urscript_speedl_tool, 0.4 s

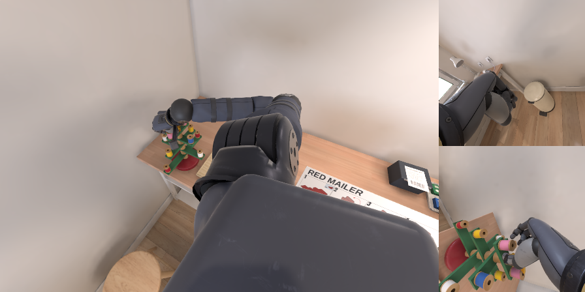R -207 521 478, 5 90 42, -99 0 11, 24, tips 15 20 124, 15 74 125, 6 43 72, -10 41 63, -22 40 56. L -405 667 -369, -25 97 -4, 96 26 10, 0, tips 21 -44 80, 18 -48 125, 6 -43 74, -10 -40 66, -22 -39 60. Base. Head -71 52. Camera 785, 0 79 61, 100 0 0

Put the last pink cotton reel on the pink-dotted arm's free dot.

speedl(in_tool([-0.039, -0.014, -0.080, 0.03, 0.08, 0.09]), a=5) # right
rq_move(192) # right
set_thumb([0.000, 0.000, 0.000]) # right
set_index([0.000, 0.000, 0.000]) # right
set_middle([0.000, 0.001, 0.003]) # right
set_ring([0.000, 0.000, 0.007]) # right
set_little([0.003, -0.002, 0.004]) # right
speedl(in_tool([0.000, 0.000, 0.000, 0.00, 0.00, 0.00]), a=5) # left
rq_move(255) # left
set_thumb([0.000, 0.000, 0.000]) # left
set_index([0.000, 0.000, 0.000]) # left
set_middle([0.000, 0.000, 0.000]) # left
set_ring([0.000, 0.000, 0.000]) # left
set_little([0.000, 0.000, 0.000]) # left
set_base([0.000, 0.000, 0.000])
set_head([0.00, 0.00])
